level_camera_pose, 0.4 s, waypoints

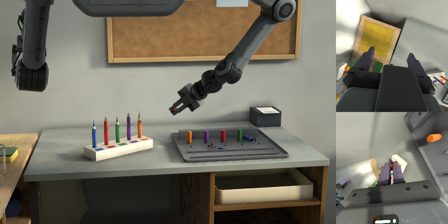R 24 425 1850, -65 61 44, 59 78 -21, 13. L -547 253 1868, -24 90 37, 94 13 30, 94. Base. Camera 579, 0 23 97, 100 0 0
R506606712435561544559578479013 L363563717476590537594513530094 B500500500

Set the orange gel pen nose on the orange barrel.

R483602709425542551565559548008
